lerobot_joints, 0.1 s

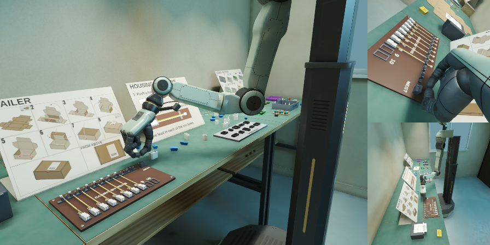R joints -43 5 102 21 -76 -35, 387 408 822, 0 0 -100, 20 98 0, 0, tips 22 46 129, 25 65 131, 8 53 76, -14 51 67. Torso joints 674. Base. Camera -208 944 1157, 57 -78 -26, -81 -59 -2
{"j1.pos": -43.2, "j2.pos": 5.4, "j3.pos": 101.6, "j4.pos": 21.1, "j5.pos": -76.2, "j6.pos": -34.8, "grip.pos": 0, "thumb_x.pos": 21.7, "thumb_y.pos": 46.0, "thumb_z.pos": 129.1, "index_x.pos": 24.7, "index_y.pos": 65.5, "index_z.pos": 131.2, "middle_x.pos": 8.2, "middle_y.pos": 53.4, "middle_z.pos": 75.9, "ring_x.pos": -13.5, "ring_y.pos": 51.4, "ring_z.pos": 67.1, "t1.pos": 674.3, "forward.pos": 0.0, "left.pos": 0.0, "turn_left.pos": 0.0}

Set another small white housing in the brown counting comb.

{"j1.pos": -44.6, "j2.pos": 4.5, "j3.pos": 101.7, "j4.pos": 20.5, "j5.pos": -74.9, "j6.pos": -33.8, "grip.pos": 0, "thumb_x.pos": 23.0, "thumb_y.pos": 52.9, "thumb_z.pos": 125.9, "index_x.pos": 25.9, "index_y.pos": 59.5, "index_z.pos": 128.2, "middle_x.pos": 8.2, "middle_y.pos": 53.4, "middle_z.pos": 75.9, "ring_x.pos": -13.5, "ring_y.pos": 50.5, "ring_z.pos": 67.7, "t1.pos": 674.3, "forward.pos": 0.1, "left.pos": 0.0, "turn_left.pos": 0.0}
